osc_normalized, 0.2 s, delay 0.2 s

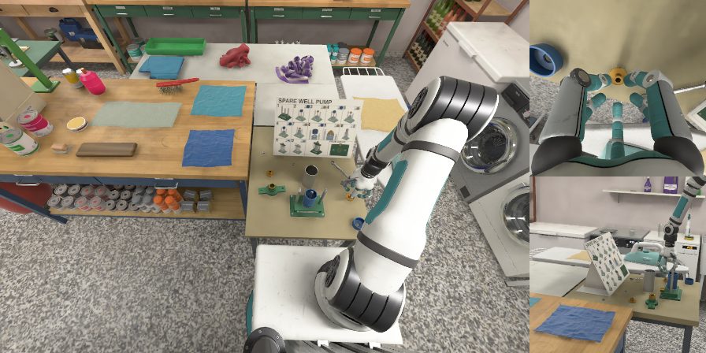R 500 -208 72, 0 0 -100, 84 -55 0, 41, tips 0 -29 147, 27 -9 147, 17 23 147, -17 23 146, -27 -9 146. Base. Camera 12 188 938, 54 2 -84, 3 -100 0

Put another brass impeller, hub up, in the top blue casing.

[0.002, 0.007, -0.058, 0.000, 0.000, -0.007, 0.57, 0.000, 0.030, -0.001, -0.027, 0.005, 0.003, -0.014, -0.025, 0.002, 0.016, -0.015, 0.000, 0.020, 0.006, 0.000, 0.000, 0.000, 0.000]
